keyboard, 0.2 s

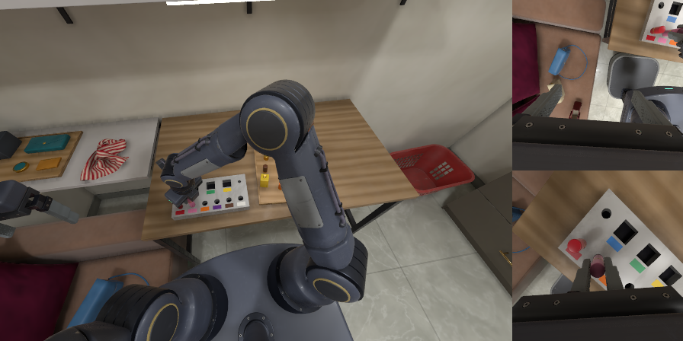R -242 612 300, -20 97 13, 55 0 83, 20. L -443 383 128, 0 100 0, 97 0 24, 110. Camera 704, 0 83 56, 100 0 0

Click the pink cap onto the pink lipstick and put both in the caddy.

R> f8 x20
